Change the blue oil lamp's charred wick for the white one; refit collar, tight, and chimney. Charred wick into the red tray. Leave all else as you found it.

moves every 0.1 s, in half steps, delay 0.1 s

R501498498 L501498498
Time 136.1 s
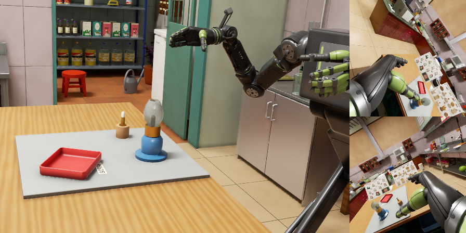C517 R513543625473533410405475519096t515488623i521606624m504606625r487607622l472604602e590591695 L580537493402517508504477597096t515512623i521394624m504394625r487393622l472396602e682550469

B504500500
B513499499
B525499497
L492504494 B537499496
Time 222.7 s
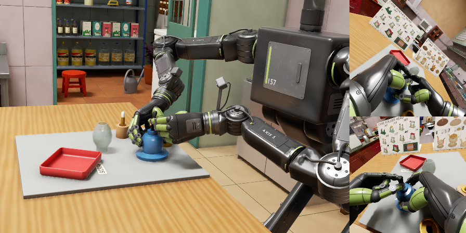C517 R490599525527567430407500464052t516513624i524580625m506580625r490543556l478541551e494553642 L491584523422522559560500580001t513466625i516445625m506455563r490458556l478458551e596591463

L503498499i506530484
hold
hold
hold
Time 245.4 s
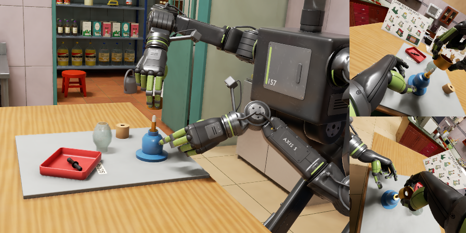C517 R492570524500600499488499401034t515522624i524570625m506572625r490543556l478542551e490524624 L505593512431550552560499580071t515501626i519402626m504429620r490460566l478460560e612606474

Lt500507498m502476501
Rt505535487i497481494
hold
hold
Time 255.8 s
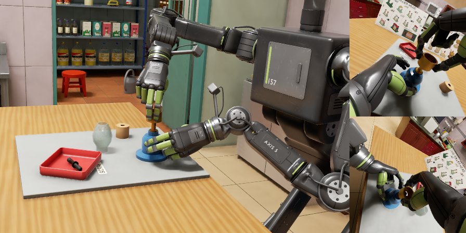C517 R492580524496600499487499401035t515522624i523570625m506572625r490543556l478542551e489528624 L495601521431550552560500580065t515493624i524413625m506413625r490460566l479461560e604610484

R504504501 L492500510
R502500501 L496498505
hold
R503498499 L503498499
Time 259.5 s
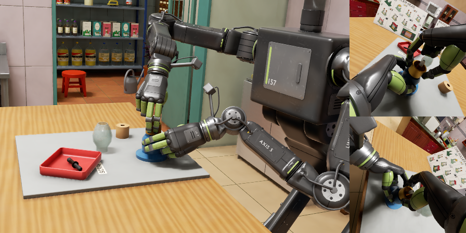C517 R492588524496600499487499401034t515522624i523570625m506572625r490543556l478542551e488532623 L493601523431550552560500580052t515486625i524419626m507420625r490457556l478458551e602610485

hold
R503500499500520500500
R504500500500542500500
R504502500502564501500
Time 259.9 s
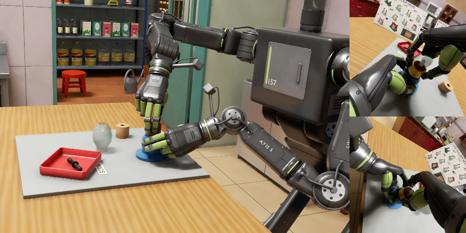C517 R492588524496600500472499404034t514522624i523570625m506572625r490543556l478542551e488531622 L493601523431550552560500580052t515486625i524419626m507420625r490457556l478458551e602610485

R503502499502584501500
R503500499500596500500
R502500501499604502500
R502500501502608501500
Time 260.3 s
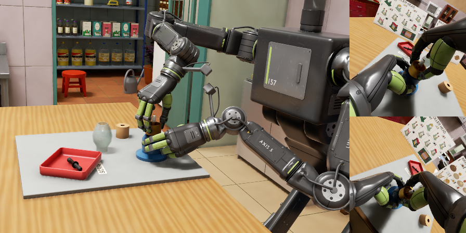C517 R492588523497600502417499444034t514522624i523571625m506572625r490543556l478542551e487529608 L493601523431550552560500580052t515486625i524419626m507420625r490457556l478458551e602610485

R502500501502608501500
R504500501502608501500e521480397
R505500504502608501500e535448400
R505500504502608501500e547432407
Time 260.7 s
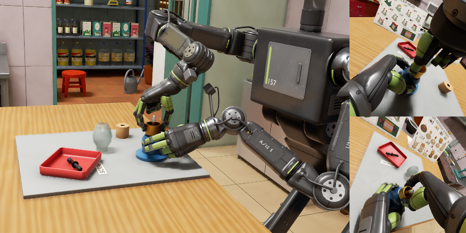C517 R491588523500600503402499522034t515523624i523571625m506573625r490543556l478542551e492524586 L493601523431550552560499580052t515486625i524419626m507420625r490457556l478458551e602610485

R505500504500608500500e542460420
R505500504501608498500e532490435
R505500504501608498500e525510445
R505500504501608498500
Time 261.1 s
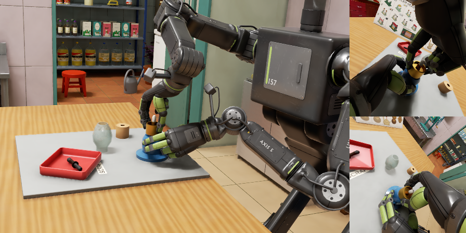C517 R491589523502600502450499586034t516522624i523571625m506572625r490543556l478542551e499519572 L493601523431550552560500580052t515486625i524419626m507420625r490457556l478458551e602610485

R505500504501608498500t501534487i498481494
R508500503499608497500
R508500503499606497500e494526498
R508500503499606497500
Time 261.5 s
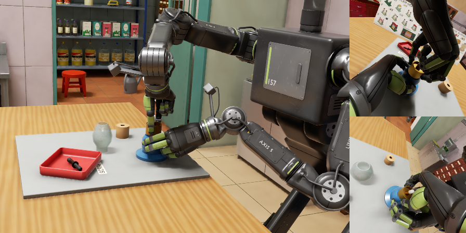C517 R491589524503600499528500596034t516522624i524570625m506572625r490543556l478542551e499526569 L493601523431550552560500580052t515487625i524419626m507420625r490457556l478458551e602610485

R508500503498608499500
R508502501498608499500
R508500501499608497500 Lt505461489i498520496m499518495
R507500498497608497500
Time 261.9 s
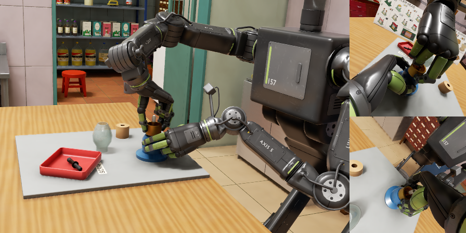C517 R491589524501600497589500545034t515521624i523570625m506571625r490543556l478542551e493528579 L493601523431550552560500580052t515486625i524419625m506420625r490457556l478458551e603610485

R507500498496608499500
R507500498498608499500
R505500498498608499500
R505500498496608499500
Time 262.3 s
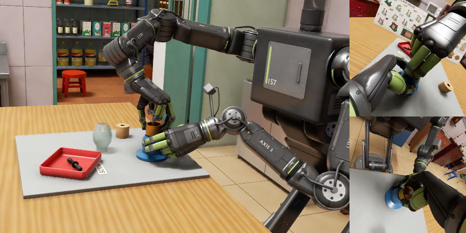C517 R492589524498600496594501466034t514521624i523569625m506571625r490543556l478542551e488526600 L493601522431550552560500580052t515486625i524419625m506420625r490457556l478458551e603610485

R503500497496606499500
R503500497498574499500
R503498499498532499500
hold
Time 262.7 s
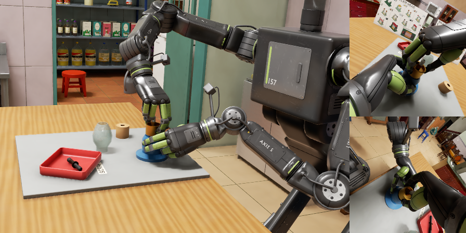C517 R492589524497600496563499422034t513521624i523569625m506572625r490543556l478542551e489521613 L493601523431550552560500580052t516486625i524419625m506420625r490457556l478458551e603610485

hold
R503500499t504533490i498485496m500485495
Rt502515497i499493499m500493498
Rt500499500i500501500m500501500
Rt500498500i500503500m500502500
Rt500496500i500504500m500504500
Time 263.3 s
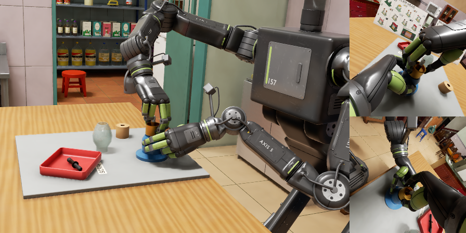C517 R492589524497600496563499422038t513519624i524571625m506573625r490543556l478542551e489521613 L493601523431550552560500580052t516486625i524419625m506420625r490457556l478458551e603610485

Rt501495500i500507500m500506500r500499502l500499501
Ri500505500r500498506l500498505
Rt501499500m500501500r500499505l500499504
Rt501501500r500499503l501499506
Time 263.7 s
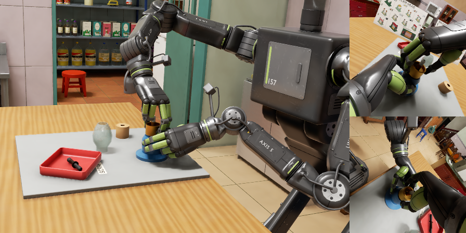C517 R492589524497600496563499422049t514514624i524577625m506579625r490541560l478540554e489521613 L493601523431550552560500580052t516486625i524419625m506420625r490457556l478458551e603610485

Rr500500502
Rr500500502l501499504
R500496500504470500500t500501500r500500502l500500502
R500496500508428496500r500500502e495524428
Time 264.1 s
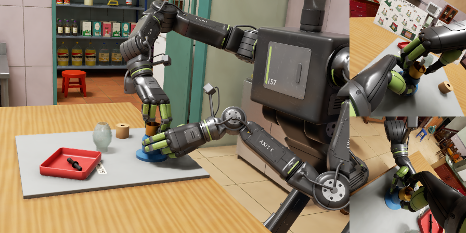C517 R492589524497600496565499424047t515516624i524577625m506577625r490541563l479539559e489522611 L493601523431550552560500580052t516486625i524419625m506420625r490457556l478458551e603610485

R501498498508404496500r500500502
R503498497504398500500r500500502
R504498500502396501500
R504498501502396501500r500499501
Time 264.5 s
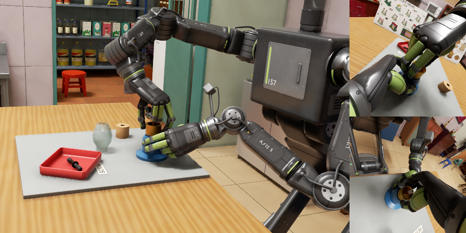C517 R492589524499600499599500485046t515516624i524577625m506577625r490541565l478539559e490528591 L493601523431550552560500580052t516487625i524419625m506421625r490457556l478458551e602610485

R503496499502398501500
R503498499502398501500
R502498501502396501500
R502498501501396503500
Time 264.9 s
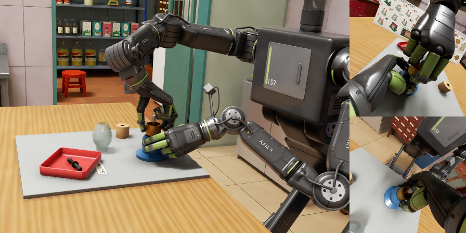C517 R492589524500600499580500560046t515516624i524577625m506577625r490540566l479539559e496529574 L493601523431550552560500580052t516487625i524419625m506421625r490457556l478458551e602610485

R500496500501398503500e523478466
R500496500501398503500e522462476
R502498501502398501500e519454488
R502498501500398500500
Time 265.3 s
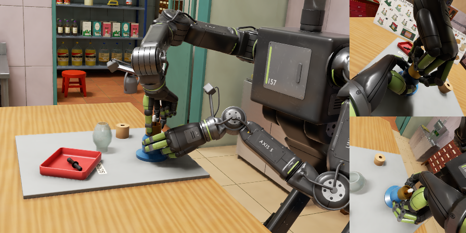C517 R492589524499600500505500600046t515516624i524577625m506577625r490540566l479539559e500522569 L493601523431550552560500580052t516487625i524420625m506421625r490457556l478458551e602610485

R500498500500398500500
R500498500500398500500
R502498501502398501500
R502498501502398501500
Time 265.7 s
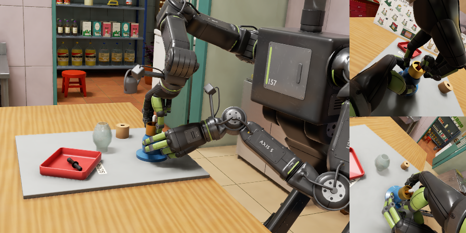C517 R492589524500600499440500580046t515516624i524577625m506577625r490540566l479539559e499515575 L493601523431550552560500580052t516487625i524420625m506421625r490457556l478458551e602610485

R502498501500400500500
R502498501500400500500
R502498501500398500500
R504498501500398500500
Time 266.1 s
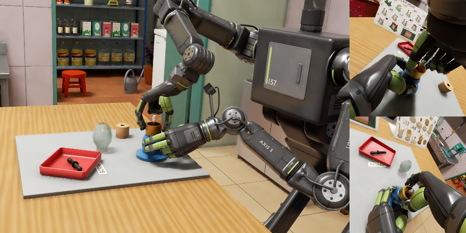C517 R492589523500600500401500515046t515516624i524577625m506577625r490540566l479539559e495511590 L493601523431550552560500580052t516487625i524420625m506421625r490457556l478458551e602610485

R504498501500398500500
R502498501500398500500
R502498501500402500500
R502498501500406500500
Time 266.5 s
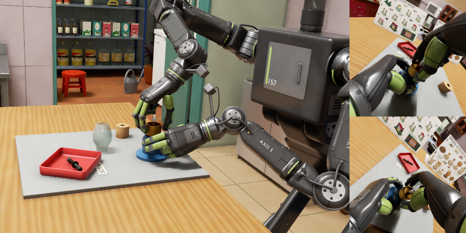C517 R492589523500600500420500441046t515516624i524577625m506577625r490540566l479539559e492514610 L493601523431550552560500580052t516487625i524419625m506421625r490457556l478458551e602610485

R500500500500414500500e500508558
R500498500500428500500
R500496500500438500500
R500498500500446500500
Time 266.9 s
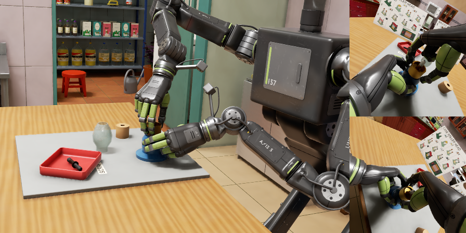C517 R492589524499600500468500405046t515516624i524577625m506577625r490540566l479539559e492515619 L493601523431550552560500580052t516487625i524420625m506421625r490457556l478458551e602610485

R500498500500468500500
hold
R503498499
hold
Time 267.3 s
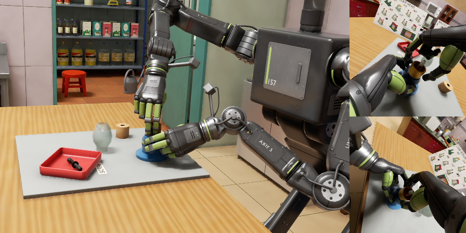C517 R492589524499600500488500401046t515516624i524577625m506577625r490540566l479539559e491517620 L493601523431550552560500580052t516487625i524420625m506421625r490457556l478458551e602610485

hold
Lt503461488i498519497
hold
R503500499
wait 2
Rt500501500m500499500
Rt500505500i500496500m500495500
hold
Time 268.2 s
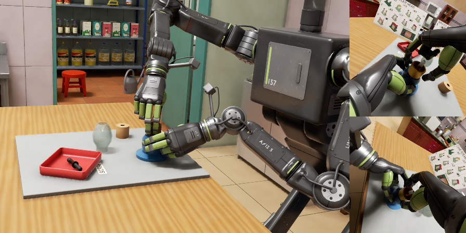C517 R492589524499600500487500401046t515517624i524577625m506577625r490540566l479539559e491517620 L493601523431550552560500580052t515487624i523419625m506421625r490457556l478458551e602610485

Rt500504500i500496500m500495500
Rt500499500i500496500m500495500
Ri500496500m500500499
Ri500496500m500500499
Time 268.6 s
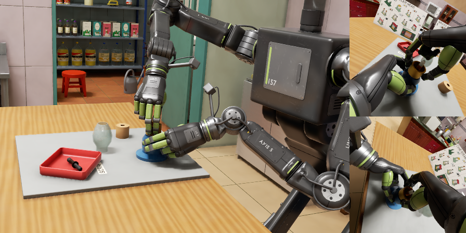C517 R492589524499600500488500401039t515518624i524572625m506572626r490540566l479539559e491517620 L493601523431550552560500580052t515487624i523419625m506421625r490457556l478458551e602610485

R503498499i500496500
Rt501509499m500495499
Rt502520496i499492498m500490498r500500497l500500497
Rt501518497i499493498m500492498l501500497
Rt501520496i499492498m500491498r500500497
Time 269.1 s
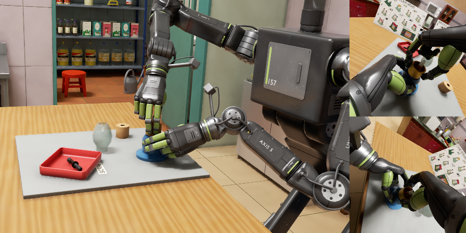C517 R492589524499600500487500401035t515520624i524569625m506571625r490540564l479539557e491517620 L493601523431550552560500580052t515487624i523419625m506421625r490457556l478458551e602610485

Rt502523494i498490497m500489496r500500497l501501498
Rt502525493i498489497m499488496r500500497l501500498
Rt502526493i498487497m499486496r500500497l500500498
Rr500500497l500500498
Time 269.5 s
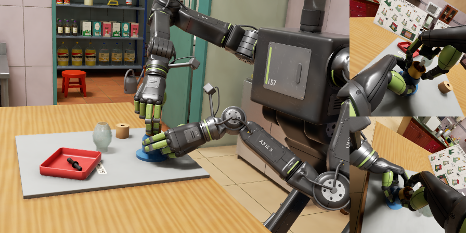C517 R492589524499600500487500401035t515521624i523569625m506571625r491540560l479540555e491517620 L493601523431550552560500580052t515487624i523419625m506421625r490457556l478458551e602610485

Rl500500498
R503498499500512500500
R503498499500532500500r500501498l500501498
R503500499500550500500e500496489
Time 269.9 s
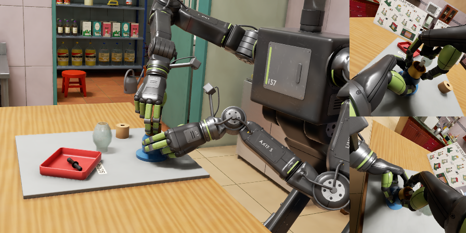C517 R492589524500600500476500403034t515520624i523569625m506571625r491540558l479540552e492515619 L493601523431550552560500580052t515487624i523419625m506421625r490457556l478458551e602610485

R503500499500566500500e490524486
R503500499500576500500t502528492i499487496m500485495r499501499l500501499e486536475
R502500501500588500500t503532490i499485495m500484494
R503500499500600500500t503535488i498483495m500482493r499502499
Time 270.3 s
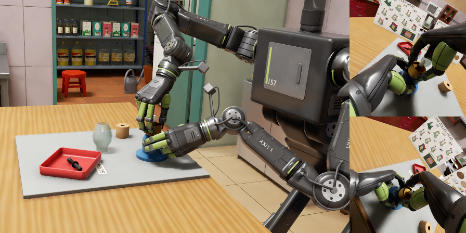C517 R492589523500600499428499431034t515521624i524569625m506571625r490541556l478542551e490520612 L493601523431550552560500580052t515487624i523419625m506421625r490457556l478458551e602610485

R503500499500606500500t504536487m499481492
R504500500500608500500
R504500501500608500500i498482494r500501500
R504500501503608499500e522502406
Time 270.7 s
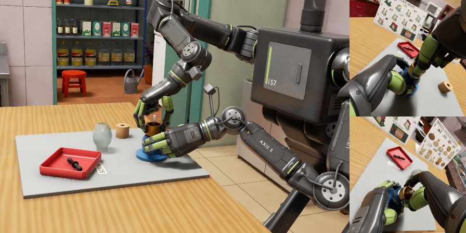C517 R491589523499600498400499504034t515522624i524569625m506571625r490543556l478542551e492519592 L493601523431550552560500580052t515487624i523419625m506421625r490457556l478458551e602610485

R506500502503608499500e531490411
R506498502501608498500
R508498503501606498500e525510437
R508500503501606498500e527504444
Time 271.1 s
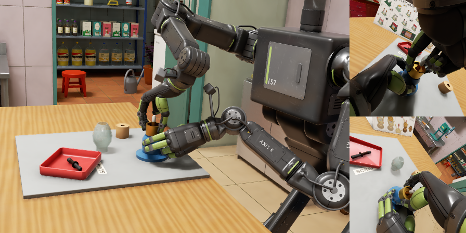C517 R491589523499600499435500576034t516522624i525569625m506571625r490543556l478542551e497520576 L493601523431550552560500580052t515487624i523419625m506421625r490457556l478458551e602610485

R508498501499608497500e519516456
R506498500499608497500e509528471
R506500500499608497500
R506500500499608497500
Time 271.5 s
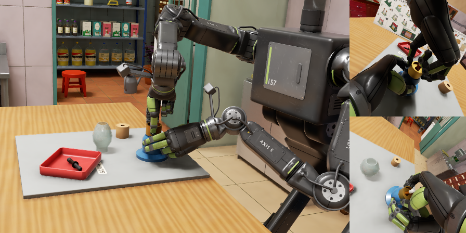C517 R491589524499600500511500599034t516522624i525569625m506571625r490543556l478542551e500524569 L493601523431550552560500580052t515487624i523419625m506421625r490457556l478458551e602610485

R506500500498608499500
R507500498498608499500
R507500498496608499500
R507500498496608499500t501535488m500481493
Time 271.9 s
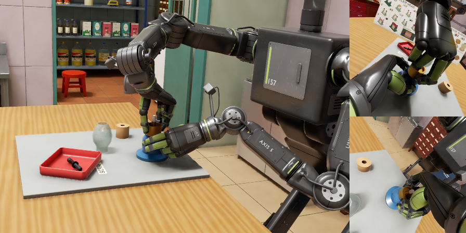C517 R491589524498600500580501560034t516521624i525569625m506571625r490543556l478542551e496529575 L493601523431550552560500580051t515486624i523419625m506421625r490457556l478458551e602610485

R505500498496606499500
R505500498496608499500
R503500497498608499500
R503500497498608499500
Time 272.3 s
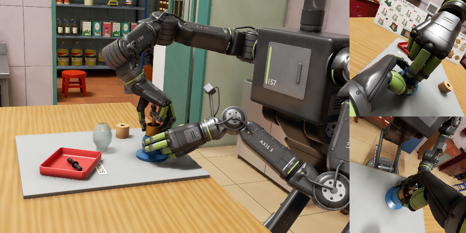C517 R492589524499600500599501483034t516521624i525568625m507570625r490543556l478542551e489528593 L493601523431550552560500580051t515486624i523419625m506420625r490457556l478458551e603610485

R503500499498608499500
R503500499498604499500t502537487
R503500499498570499500t502533489i497485496m499483494
R501498498498528499500t503536487i496483495m499481493
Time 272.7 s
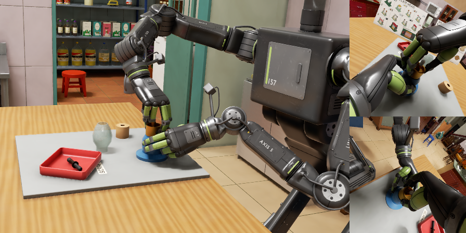C517 R492589524500600500563500423034t514521624i525568625m507571625r490543556l478542551e489523611 L493601523431550552560500580051t515486624i523419625m506420625r490457556l478458551e602610485

Rt504533489i497485495m499482493
Rt504536487i497483494m499481492
Rt503531490i498485496m499483494
Rt501514497i499494499m500493498
Rt500499500i500501500m500501500
Rt500497500i500503500m500503500
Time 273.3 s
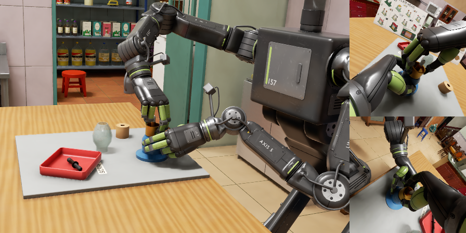C517 R492589524500600500563500422036t514519624i524569625m507572625r490543556l478542551e489523612 L493601523431550552560500580051t515486624i523419625m506420625r490457556l478458551e602610485

Rt500496500i500505500m500505500
Rt500495500i499507500m500507500r500498503l500499503
Rt500497500m500504500r500497504
Rt501500500i500503500m500501500r500500505l501498506
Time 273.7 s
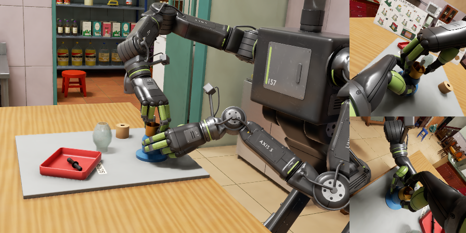C517 R492589524500600500563500422047t514515624i524575625m507578625r490542558l478541552e489523612 L493601523431550552560500580051t515486624i523419625m506420625r490457556l478458551e602610485

Rr500500503
Rr500500502l500500503
R504498501500498500500t500501500r500500502l500500502
R502498501500466500500r500500502l500500502
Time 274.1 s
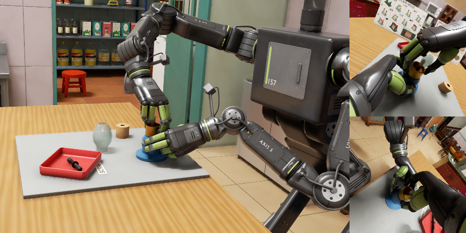C517 R492589524500600500563500422047t515516624i524577625m507578625r490541562l478540557e489523612 L493601523431550552560500580051t515486624i523419625m506420625r490457556l478458551e602610485

R502496501500424500500r500500502e496526437
R503496499502402501500r500500502
R503498499502398501500
R503498499500398500500
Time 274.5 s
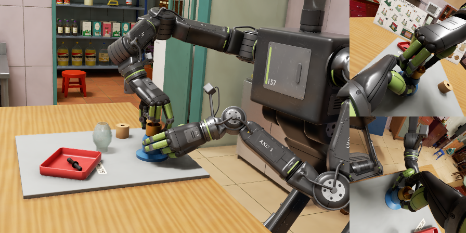C517 R492589524499600500595500468046t515516624i524577625m507578625r490541565l478539559e489529595 L493601523431550552560500580051t515486624i523419625m506421625r490457556l478458551e602610485

R503498499500396500500r500499501
R503498499502396501500
R502498501502398501500
R502498501501398503500e531490435
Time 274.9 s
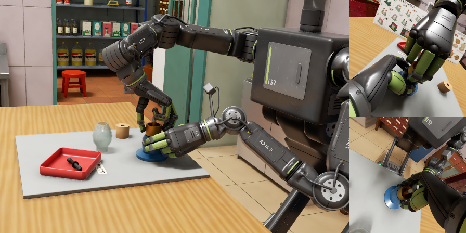C517 R492589524500600499589500545046t515516624i524577625m507578625r490540566l478539559e494531577 L493601523431550553561500580051t515486624i523419625m506421625r490457556l478458551e602610485

R502498501501398503500
R503496499501396503500e527470463
R500496500501396503500e522460476
R500496500502398501500
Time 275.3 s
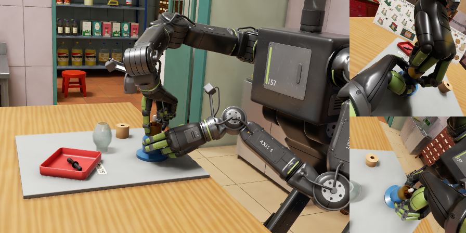C517 R492589524500600499531501595046t515516624i524577625m507578625r490540566l478539559e500524569 L493601523431550553561500580051t515486624i523419625m506421625r490457556l478458551e602610485

R500498500500398500500
R500500500500398500500
R502498501500400500500
R502498501502400501500e493466536
